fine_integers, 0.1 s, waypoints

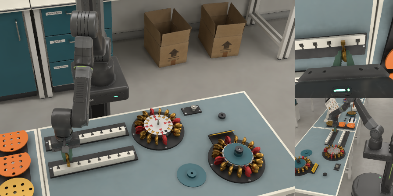R 569 -234 35, 0 0 -100, 2 -100 0, 14. Base. Camera 1700 -256 1313, -72 23 -65, 27 96 3
56895,-23353,3458,31403,353,-18,1354,0,0,0

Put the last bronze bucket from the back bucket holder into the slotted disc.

56834,-23149,7677,31399,351,-11,0,-27,-31,0
